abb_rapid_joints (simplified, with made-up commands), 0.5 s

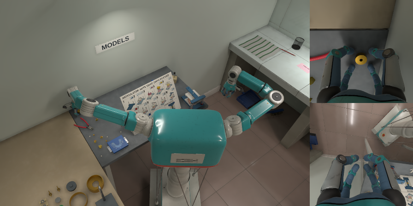R joints 77 81 -53 117 105 -100 -33, 395 -323 158, -1 0 -100, 1 100 0, 21, tips 0 -17 123, 17 0 123, 0 17 123, -17 0 123. L joints 78 101 -112 64 -57 62 48, 335 751 14, 5 4 -100, 17 99 5, 50, tips 0 32 123, 31 0 123, 0 -32 123, -32 0 123. Torso joints 374. Base. Camera -805 197 1474, 64 0 -77, 1 -100 2
T_ROB_R: MoveAbsJ [76.9,80.5,-52.8,117.0,104.7,-100.0,-33.2], v10, fine, tool0;
T_ROB_R: g_MoveTo 20.8;
T_ROB_R: Set_thumb [0.0,-17.2,123.0];
T_ROB_R: Set_index [16.9,0.0,123.1];
T_ROB_R: Set_middle [0.0,17.0,122.9];
T_ROB_R: Set_ring [-16.5,0.0,122.7];
T_ROB_L: MoveAbsJ [78.2,101.2,-111.7,63.5,-56.6,61.8,48.0], v10, fine, tool0;
T_ROB_L: g_MoveTo 50.1;
T_ROB_L: Set_thumb [0.0,31.5,122.8];
T_ROB_L: Set_index [31.2,0.0,123.2];
T_ROB_L: Set_middle [0.0,-31.9,123.0];
T_ROB_L: Set_ring [-31.6,0.0,123.1];
Set_torso [373.9];
Set_base [0.0,0.0,0.0];

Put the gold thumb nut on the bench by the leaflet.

T_ROB_R: MoveAbsJ [77.0,80.4,-52.8,116.9,104.7,-100.1,-33.2], v10, fine, tool0;
T_ROB_R: g_MoveTo 21.0;
T_ROB_R: Set_thumb [0.0,-16.9,123.1];
T_ROB_R: Set_index [17.0,0.0,123.2];
T_ROB_R: Set_middle [0.0,16.6,122.9];
T_ROB_R: Set_ring [-16.0,0.0,122.7];
T_ROB_L: MoveAbsJ [78.0,101.1,-111.9,63.5,-56.5,61.2,47.9], v10, fine, tool0;
T_ROB_L: g_MoveTo 34.7;
T_ROB_L: Set_thumb [0.0,23.3,122.8];
T_ROB_L: Set_index [23.0,0.0,123.1];
T_ROB_L: Set_middle [0.0,-24.6,123.0];
T_ROB_L: Set_ring [-21.9,0.0,123.1];
